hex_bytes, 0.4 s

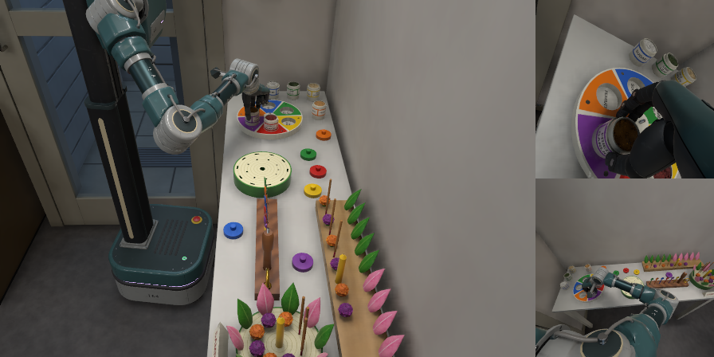R -39 778 1283, 0 100 0, 32 0 95, 42, tips 15 16 124, 24 73 125, 6 74 125, -11 42 56, -22 42 51. Base. Camera 841, 1 64 77, 100 -2 0

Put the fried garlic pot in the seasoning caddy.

8047F9860800800800B6A800800800800800800800800800800800800800800800800800800
